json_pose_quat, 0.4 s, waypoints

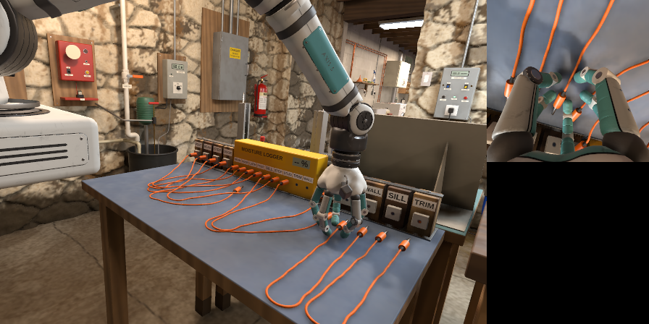R 623 -269 775, 0 0 -100, 45 89 0, 44, tips 0 -30 147, 29 -10 147, 18 25 146, -18 24 146, -29 -9 147. Base. Camera 4 -519 1074, 72 65 -24, 68 -74 6
{"arm": {"position": [0.623, -0.269, 0.775], "rotation": [0.001, 0.232, 0.973, 0.001], "gripper": 0.044, "thumb": [0.000, -0.030, 0.147], "index": [0.029, -0.010, 0.147], "middle": [0.018, 0.025, 0.146], "ring": [-0.018, 0.024, 0.146], "little": [-0.029, -0.009, 0.147]}, "base": [0.000, 0.000, 0.000]}

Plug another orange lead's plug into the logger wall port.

{"arm": {"position": [0.622, -0.268, 0.773], "gripper": 0.024, "thumb": [0.000, -0.018, 0.147], "index": [0.017, -0.006, 0.146], "middle": [0.011, 0.016, 0.146], "ring": [-0.011, 0.015, 0.147], "little": [-0.016, -0.006, 0.147]}}
